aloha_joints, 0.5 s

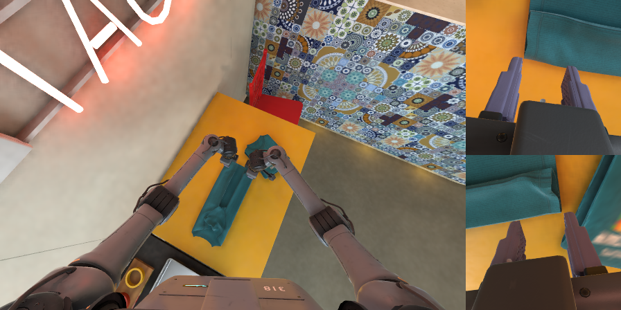R joints 20 11 -38 70 -65 -67 32, 414 -96 882, 0 0 -100, 90 -43 0, 44. L joints 29 0 -38 51 -51 -67 -32, 471 29 883, 0 0 -100, -91 42 0, 44. Torso joints 662. Base. Camera 212 2 1766, 31 1 -95, 3 -100 0
[0.509, -0.004, -0.668, 0.893, -0.882, -1.172, -0.562, 0.47, 0.358, 0.200, -0.663, 1.215, -1.135, -1.163, 0.567, 0.47, 0.662, 0.000, 0.000, 0.000]

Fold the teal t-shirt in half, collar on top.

[0.517, -0.003, -0.699, 0.854, -0.839, -1.132, -0.587, 0.47, 0.364, 0.204, -0.704, 1.184, -1.068, -1.132, 0.530, 0.47, 0.662, 0.000, 0.000, -0.001]
